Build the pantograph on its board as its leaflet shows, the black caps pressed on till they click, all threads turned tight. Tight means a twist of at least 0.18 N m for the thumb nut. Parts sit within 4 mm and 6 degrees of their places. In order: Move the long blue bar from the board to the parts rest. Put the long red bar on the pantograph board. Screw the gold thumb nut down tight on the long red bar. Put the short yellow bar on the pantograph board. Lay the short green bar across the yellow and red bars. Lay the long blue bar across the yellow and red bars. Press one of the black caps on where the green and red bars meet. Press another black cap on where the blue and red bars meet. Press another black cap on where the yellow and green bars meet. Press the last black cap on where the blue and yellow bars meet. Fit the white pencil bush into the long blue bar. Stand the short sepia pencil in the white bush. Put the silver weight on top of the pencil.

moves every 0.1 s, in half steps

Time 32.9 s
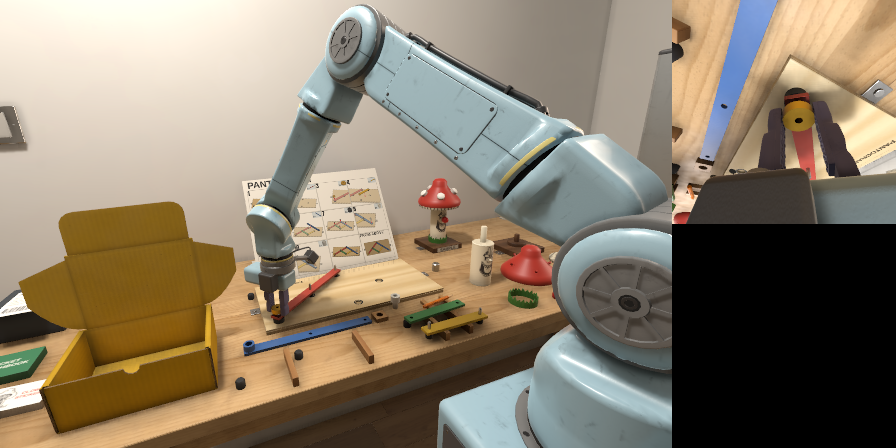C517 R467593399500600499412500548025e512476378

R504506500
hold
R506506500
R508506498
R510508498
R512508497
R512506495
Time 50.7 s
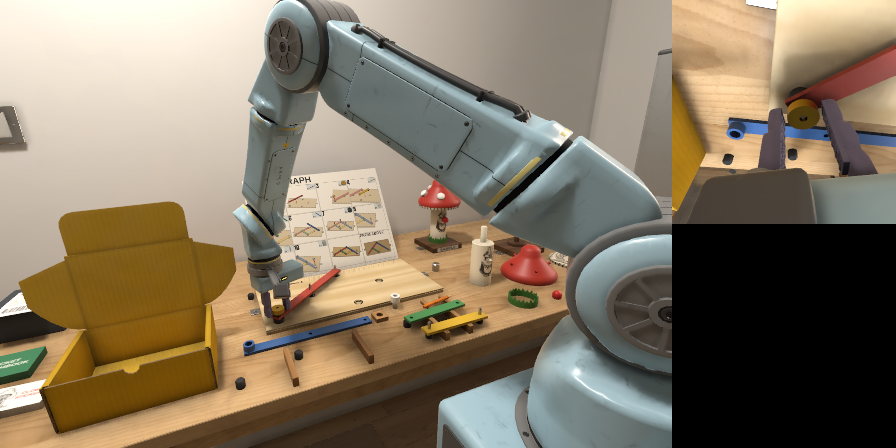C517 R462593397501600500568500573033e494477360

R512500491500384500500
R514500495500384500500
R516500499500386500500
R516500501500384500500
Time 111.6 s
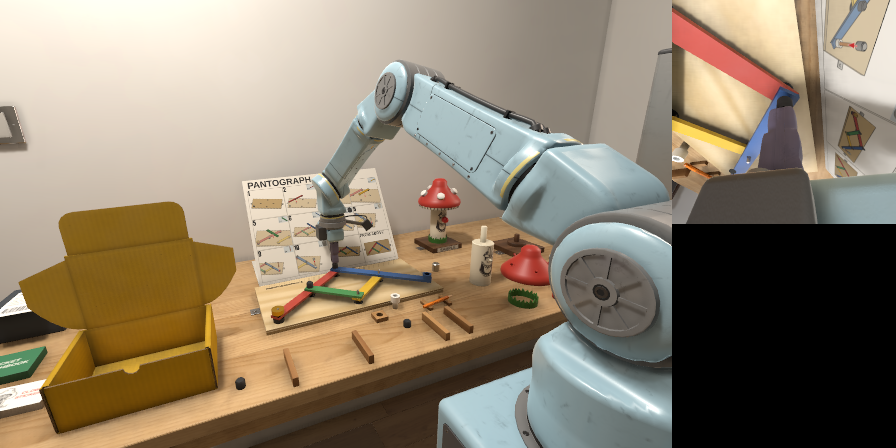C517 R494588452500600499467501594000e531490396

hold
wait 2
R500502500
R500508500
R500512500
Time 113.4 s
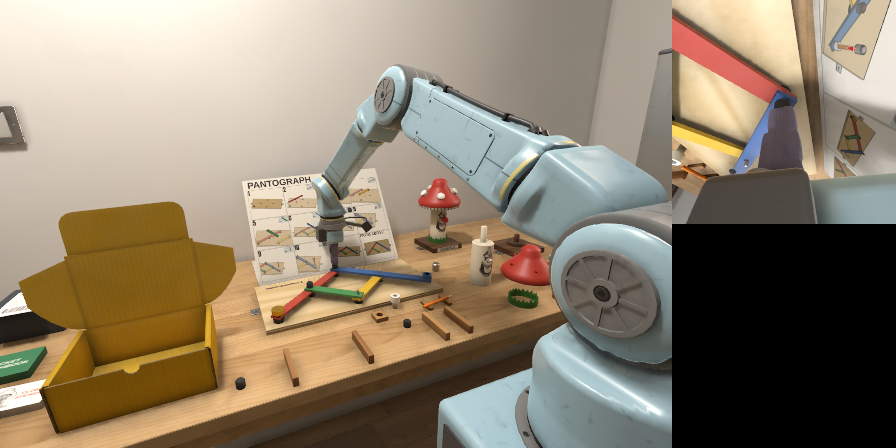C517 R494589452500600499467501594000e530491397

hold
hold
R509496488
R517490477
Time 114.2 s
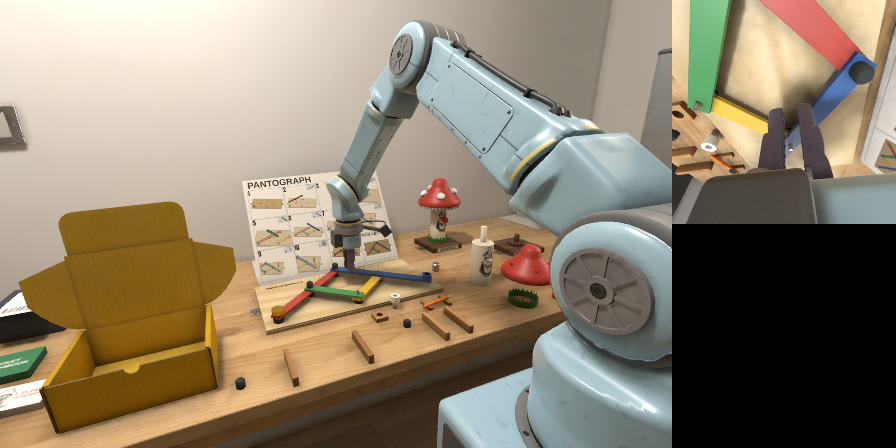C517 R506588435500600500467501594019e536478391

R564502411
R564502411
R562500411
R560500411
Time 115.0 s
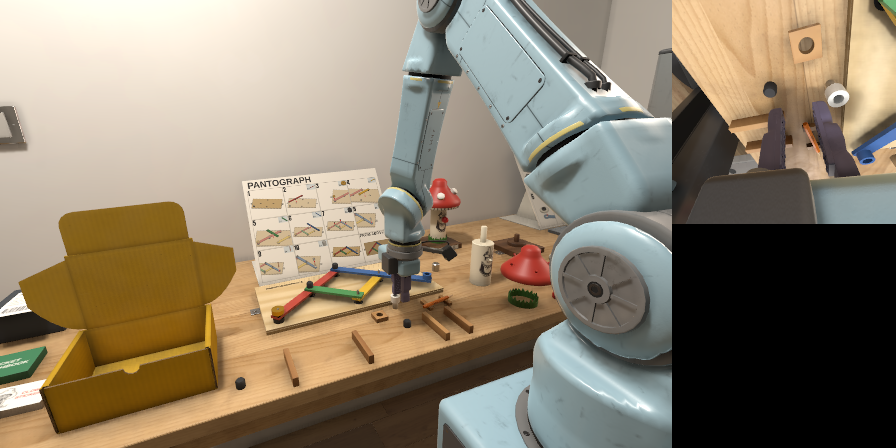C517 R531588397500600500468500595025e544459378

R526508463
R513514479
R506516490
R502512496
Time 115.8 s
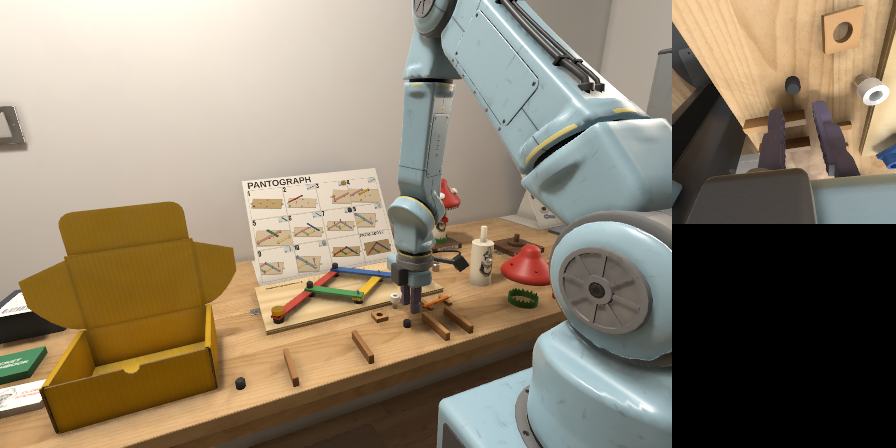C517 R534591393500600499468501595025e542460378

R490526498
R490532498
R494530500
R496524500
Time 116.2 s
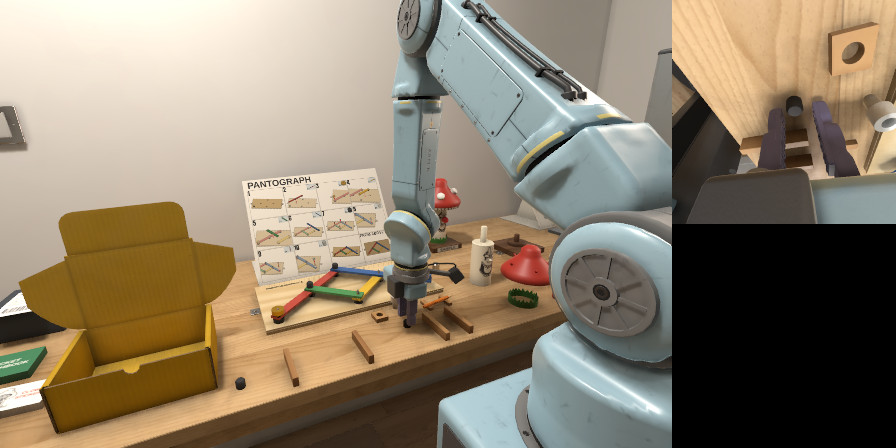C517 R532598393501600499467501595025e537465382

R498516502
R500512502
R500508502
hold
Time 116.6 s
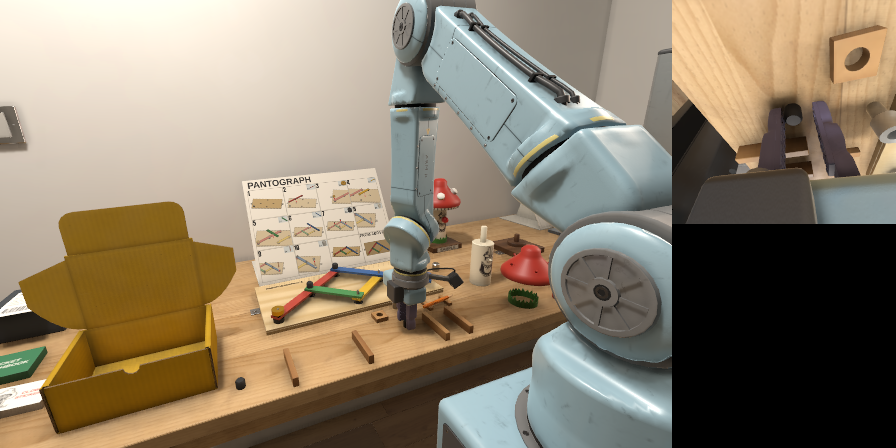C517 R532600393501600499467501595025e536468384

hold
R500500498500500500475
hold
R500500500
hold
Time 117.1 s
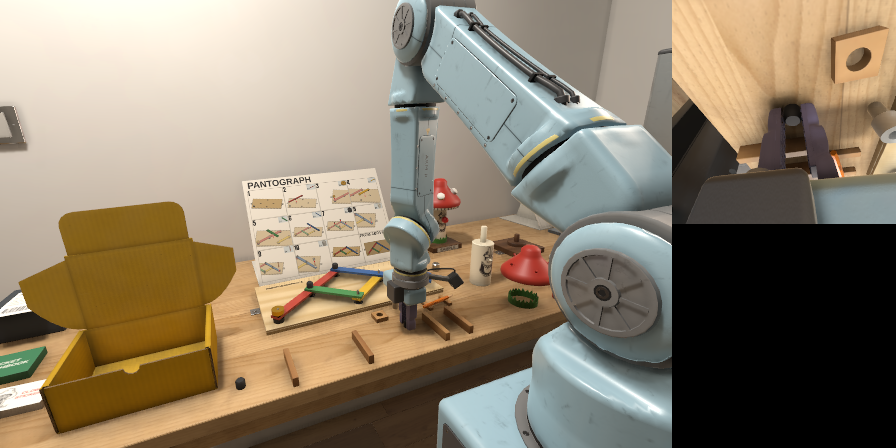C517 R532600393501600499468501595015e536468383

R498498500
R496484502
R492470508
R469462529
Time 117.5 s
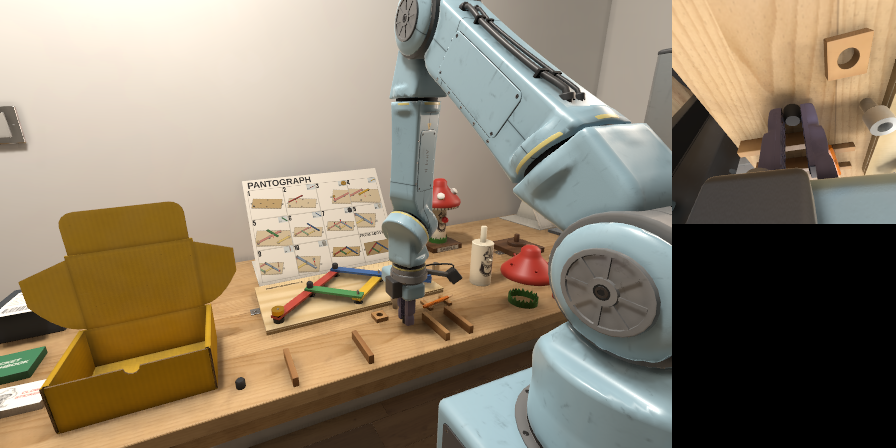C517 R531597394500600499467501595015e537465382

R441462551
R427466563
R427470563
R435476555
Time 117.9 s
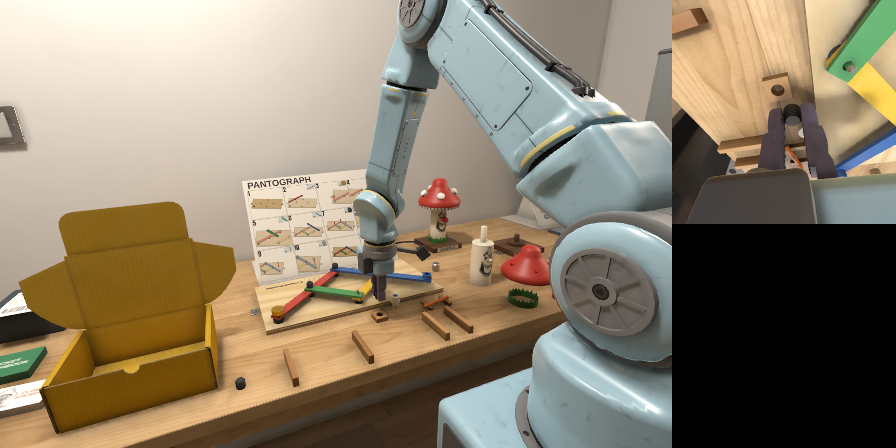C517 R517589406501600499467501595015e537464380

R450484544
R465492530
R477498519
R490504510
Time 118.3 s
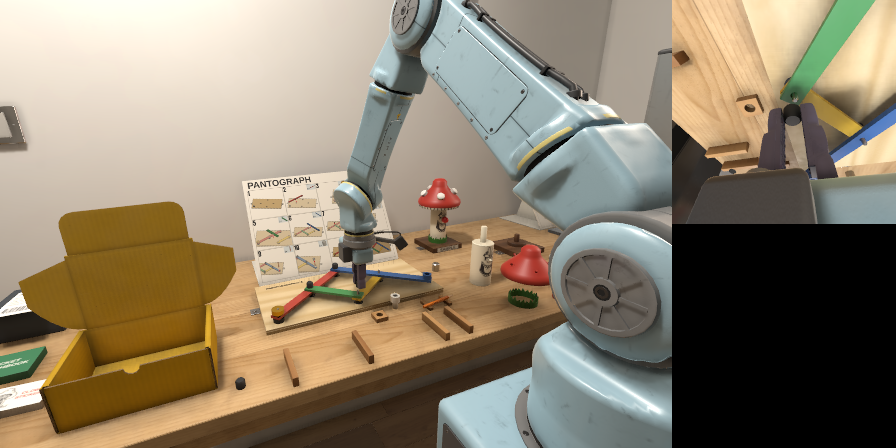C517 R508587413501600499467501595015e535466381

R496508504
R500508500
hold
R500500500
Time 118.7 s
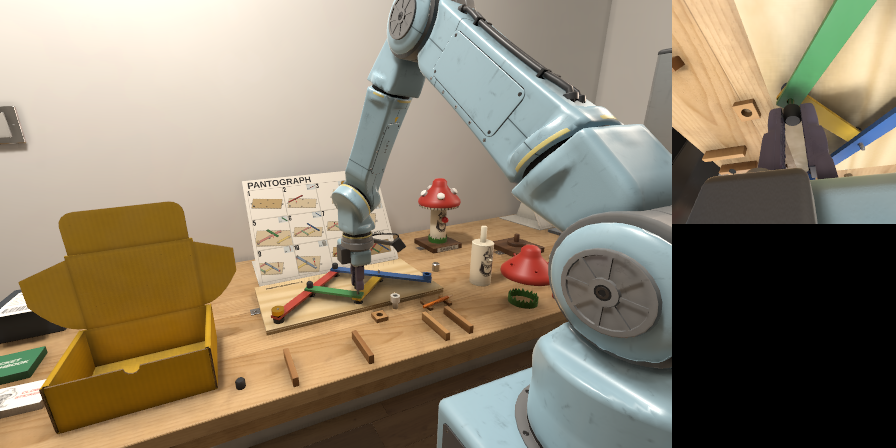C517 R508588414501600499467501595015e534467382

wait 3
R500502500
R500506500
R500508500
R500510500
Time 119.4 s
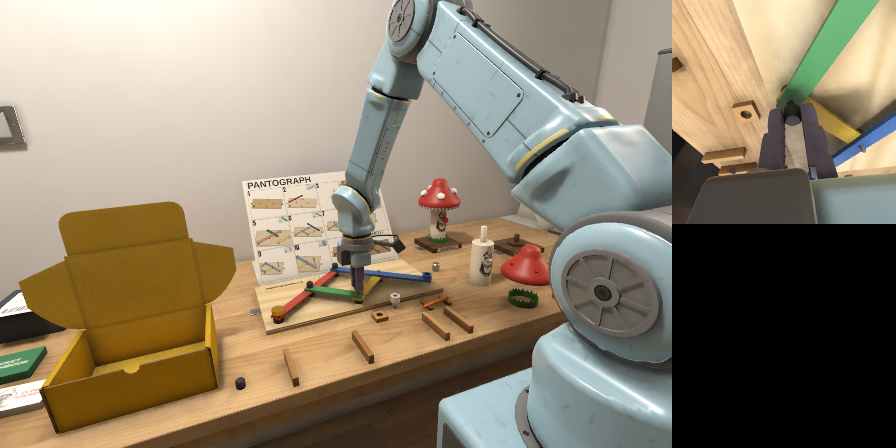C517 R508589414501600499467501595015e534468383

R500512500
R500512500
R500512500
R500512500
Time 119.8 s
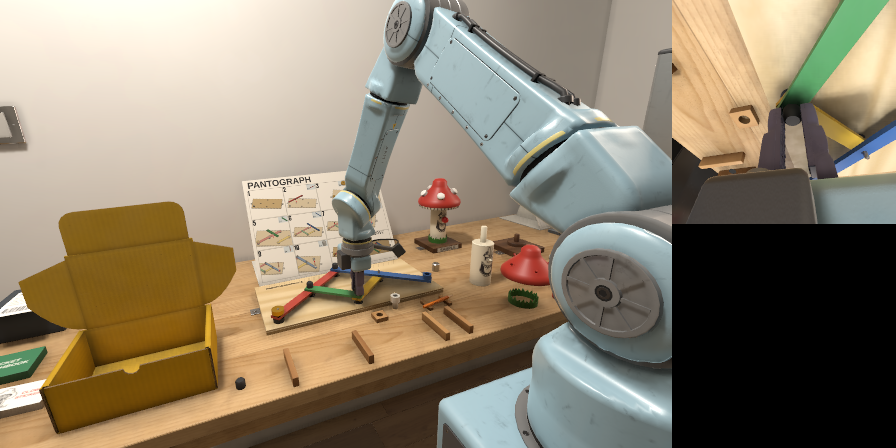C517 R508592414500600499467501595015e533469384

R502514500
R502518498
R502522498
R500522500
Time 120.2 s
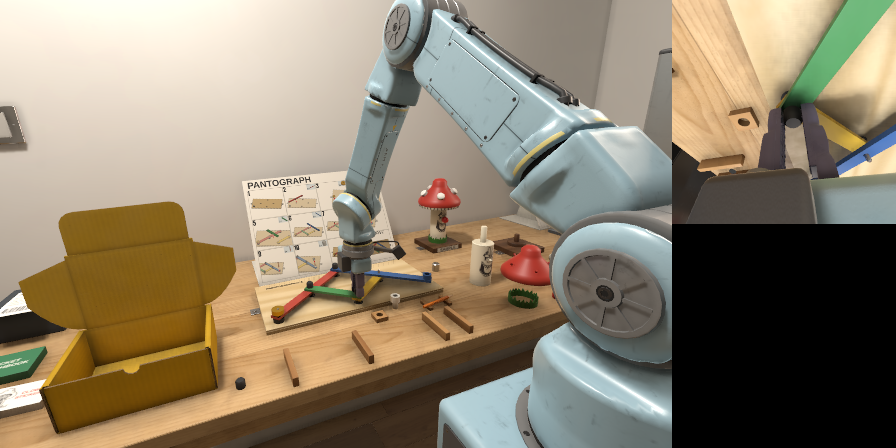C517 R508593414500600500467500595015e533470384

R500500500500500500500
hold
R500502500
hold
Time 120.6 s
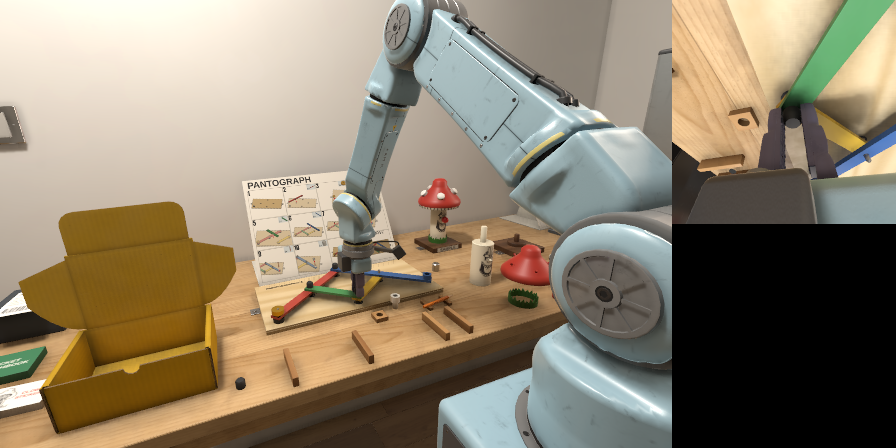C517 R508593414500600500467500595015e533470384

hold
hold
R500502500500500500510
R500502500500500500509
hold
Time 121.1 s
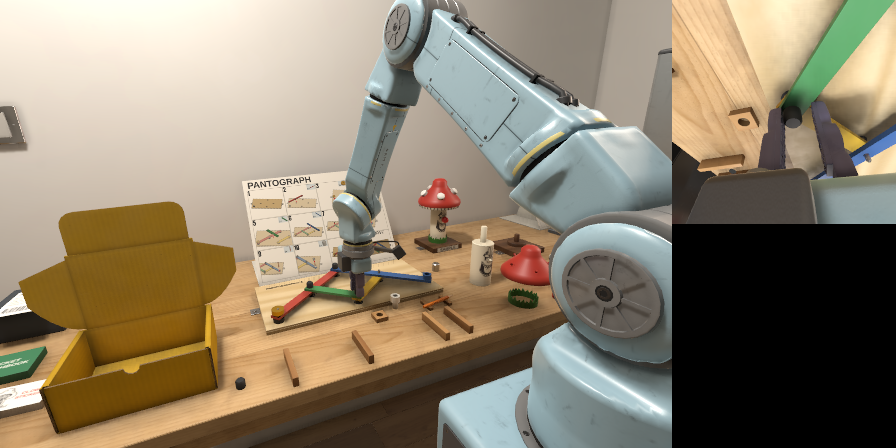C517 R508593414500600500467500595024e533470384

hold
R500498500
R500486500
R494472494
R473466469498496502500
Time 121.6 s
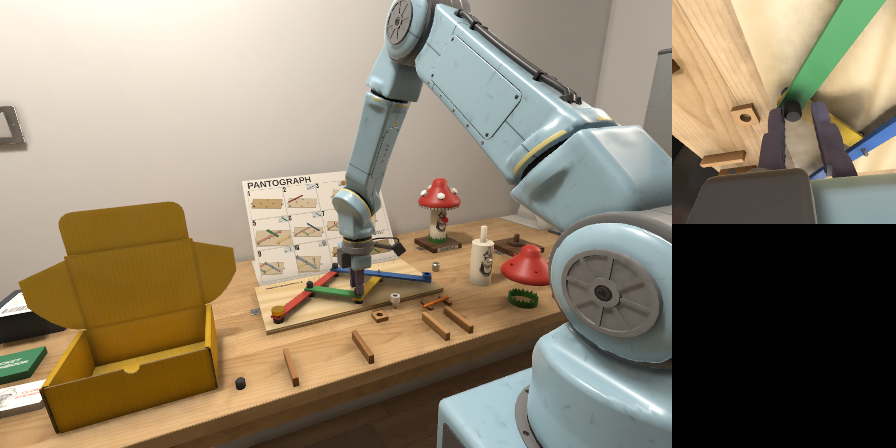C517 R508590413500600500467500595024e534467382

R451468442496492506500
R437472427496490508500
R434474423498490508500
R434482421498490506500
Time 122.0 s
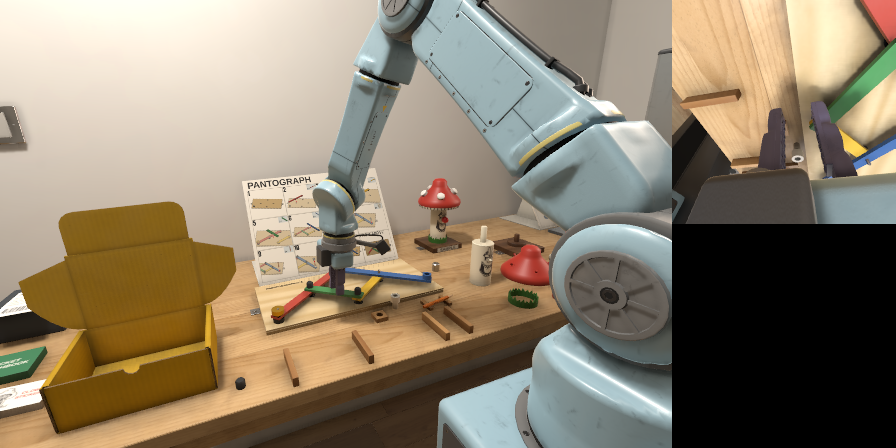C517 R495583399495600497461501592024e530461375

R432486419496488508500
R430494419496490508500
R432500419496490508500
R430510419496490508500
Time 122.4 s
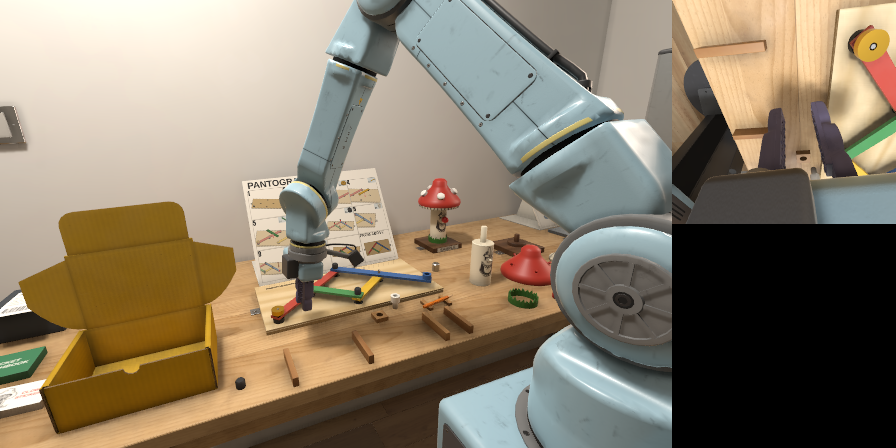C517 R480581381490599494454501589024e522460368

R434518421496490508500
R434522421496490508500
R438524423496490506500
R447520437496492506500
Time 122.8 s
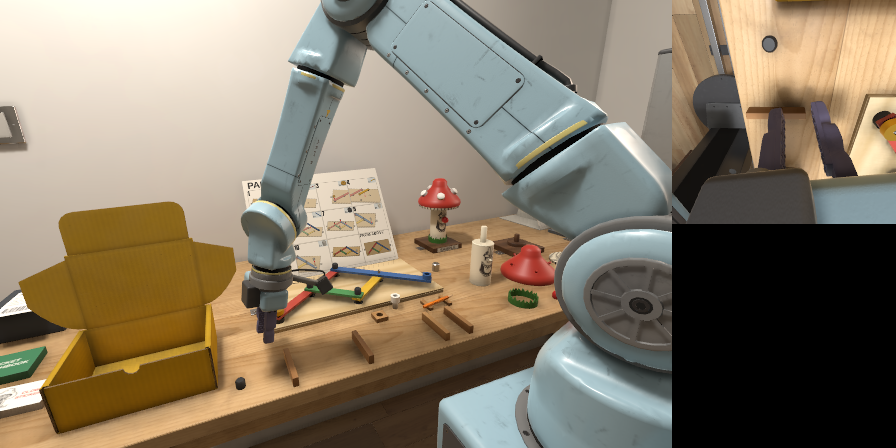C517 R465586364486599490447501585024e510463363

R462516454496494506500
R475516471498496504500
R487518485
R494516494
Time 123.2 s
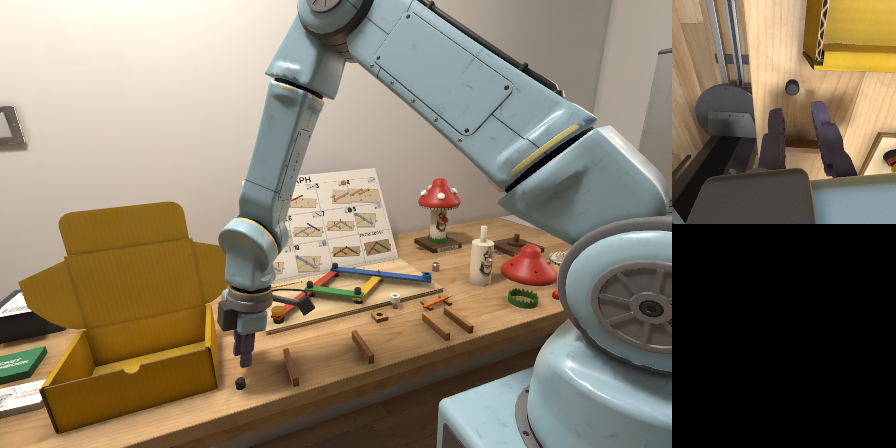C517 R459590357484598488444501583024e504467362

R500510500
R500506500
hold
R500500500
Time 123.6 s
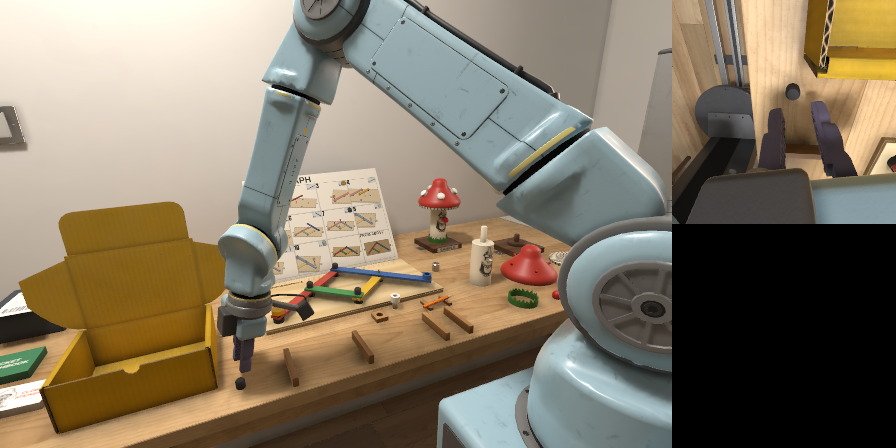C517 R459591357484598488444501583024e503468362

hold
R500502500
R496514498
R492526494
R492530494
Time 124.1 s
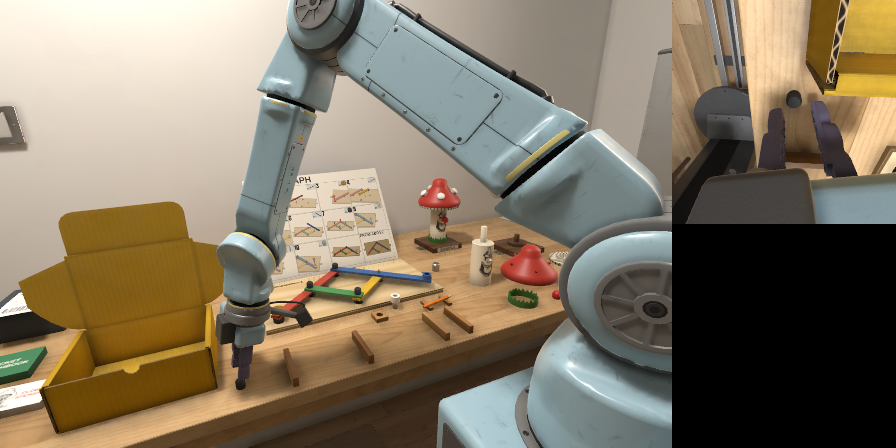C517 R458595356484598488444501583024e501470362

R494528498
R498522502
R498516502
R500510500
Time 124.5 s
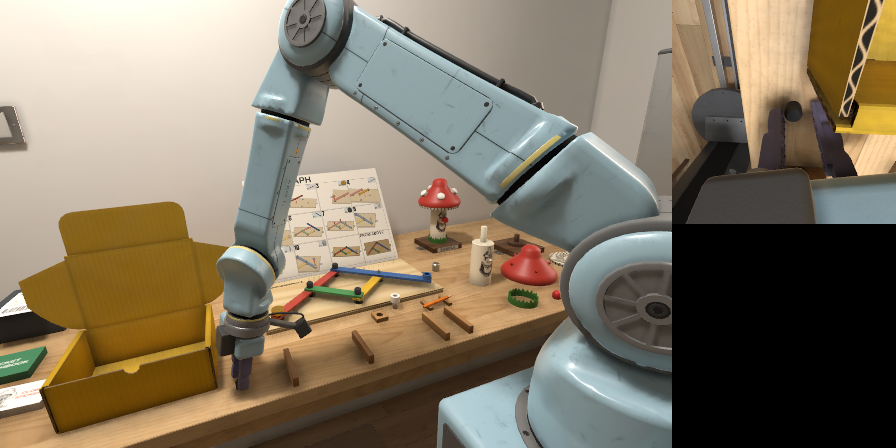C517 R457600356484598488444501583024e498474363

R500506500
hold
hold
R500500500500500500476
hold
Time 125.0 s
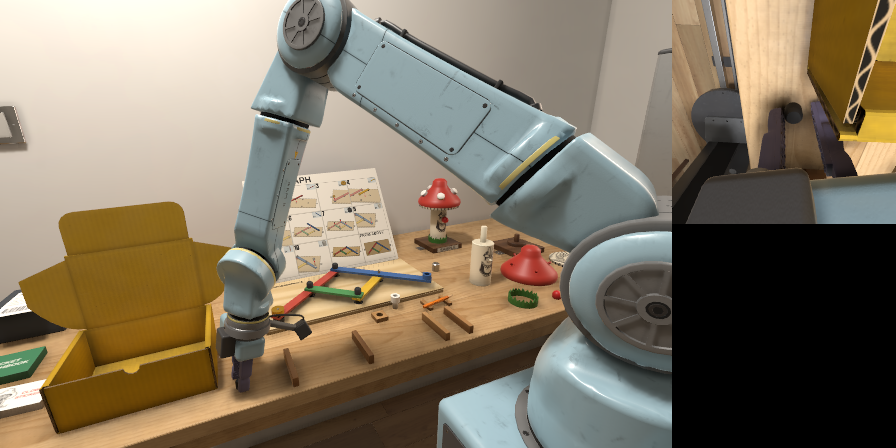C517 R457600356484598488444501583023e498475363

hold
hold
R500498502
R502484504
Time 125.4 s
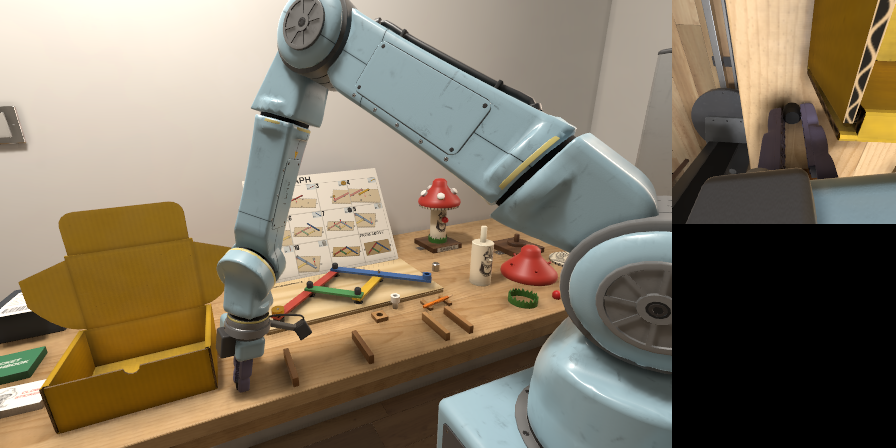C517 R457600356484598488444501583015e498475363

R508470510
R530468537
R551476566
R564482583
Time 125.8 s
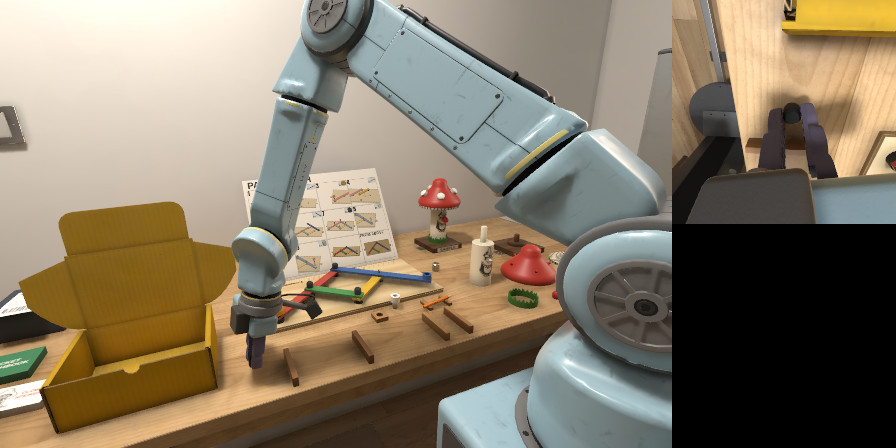C517 R463594364484598488444501583015e507470368

R566486585
R566488585
R566490587
R568490587
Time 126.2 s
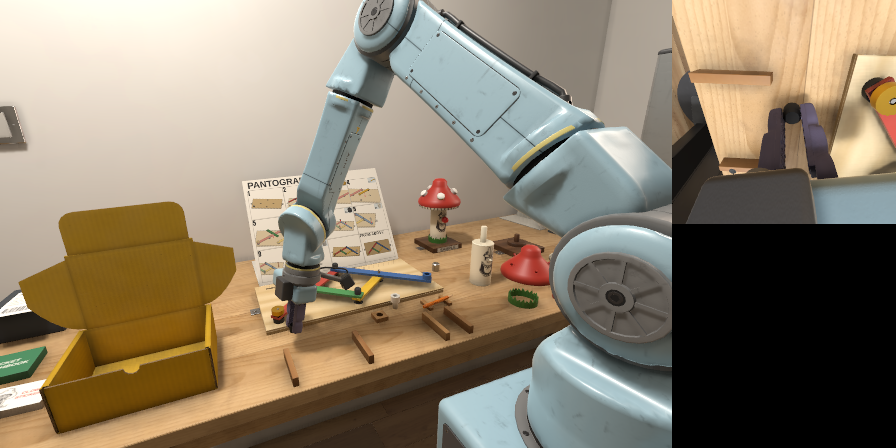C517 R478591383483598488444501583015e525469380

R568488587
R566488587
R566490587
R566490585
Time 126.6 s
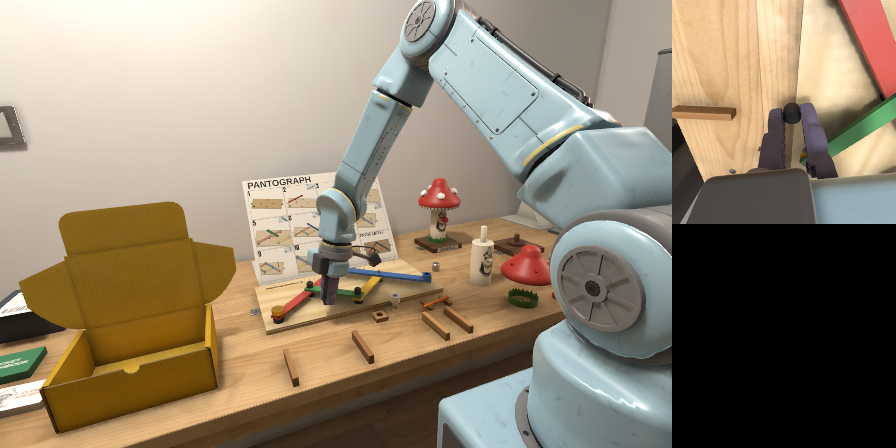C517 R493588402483598488444501583015e542470388

R566490585
R566490585
R568492587
R568496587
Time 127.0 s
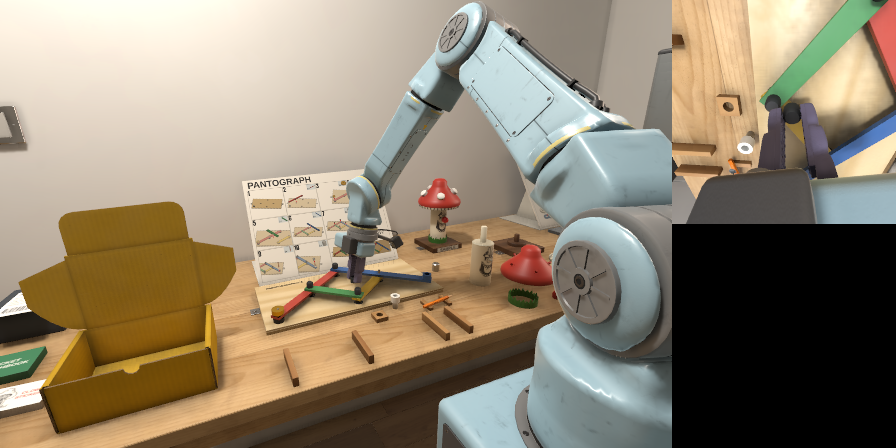C517 R508586421483598488444501583015e557474392

R564498583
R555500573
R543500558
R528504537
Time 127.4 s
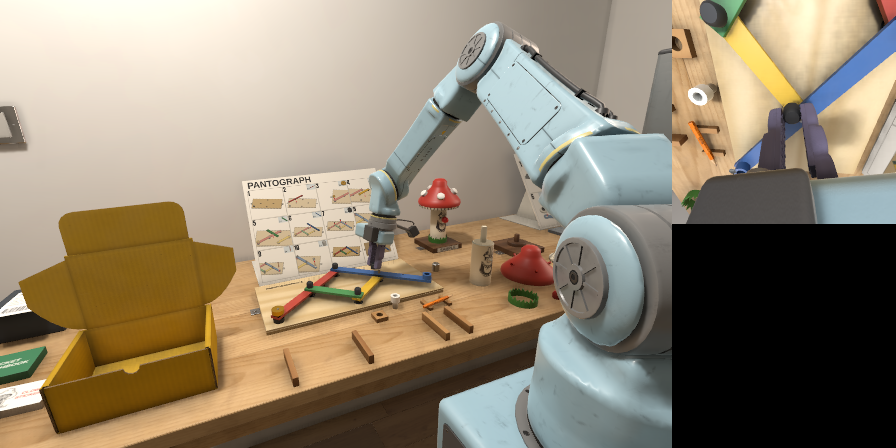C517 R520586437483598487444501583015e566480396

R519506523
R510510510
R502510506
R500506502
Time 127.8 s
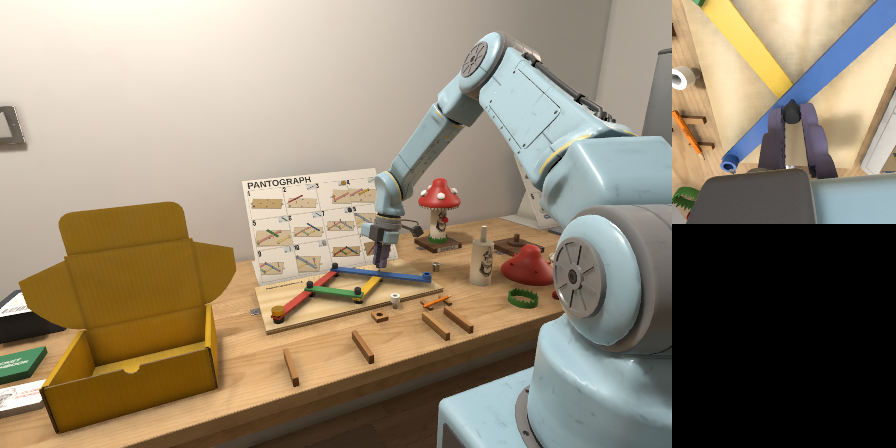C517 R523588440483598488444501583015e567482398

hold
hold
hold
R500502500
R498506500500498500500
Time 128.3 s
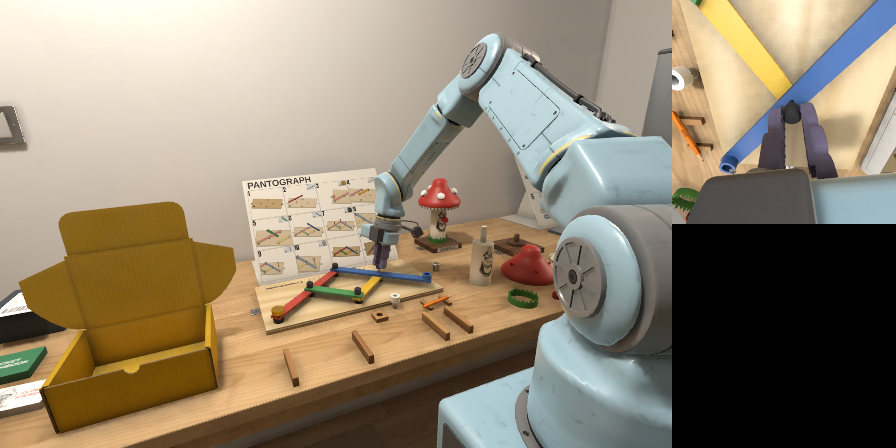C517 R523588440483598488444501583015e567482398

R498508500
R500510500
R500512500
R500512498
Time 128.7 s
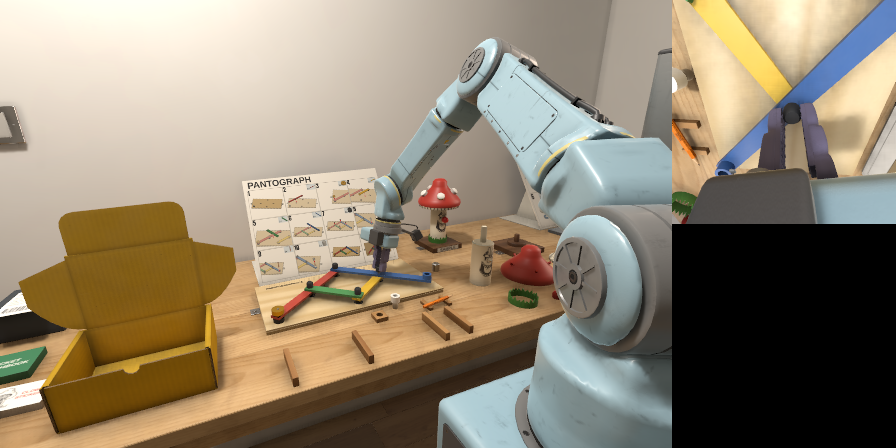C517 R523591440483598487444501583015e567484399

R500512498
R500512500
R500514500
R500518500
